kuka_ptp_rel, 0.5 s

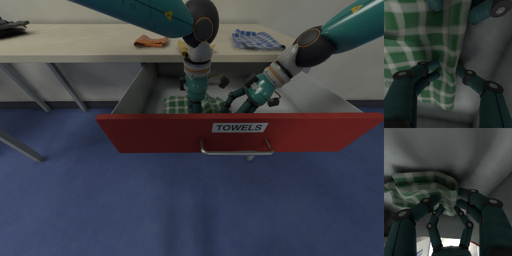R joints 96 58 -111 92 -44 19 12, 496 -106 684, 7 59 -80, -100 0 -8, 29, tips 0 -24 145, 12 23 146, -12 23 146. L joints 94 26 -89 80 -108 69 -98, 496 -10 676, 9 1 -100, -99 -6 -9, 29, tips 0 24 145, 12 -23 146, -12 -22 146. Torso joints 414. Base. Head 0 46. Camera 181 0 945, 70 0 -72, 0 -100 0

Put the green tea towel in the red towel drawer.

R: PTP_REL {A1 7.95, A2 2.45, A3 -5.25, A4 4.80, A5 -0.02, A6 4.18, A7 6.90}
R: GRIP(29.8)
L: PTP_REL {A1 2.08, A2 2.05, A3 2.62, A4 2.75, A5 6.47, A6 4.31, A7 -1.67}
L: GRIP(29.4)
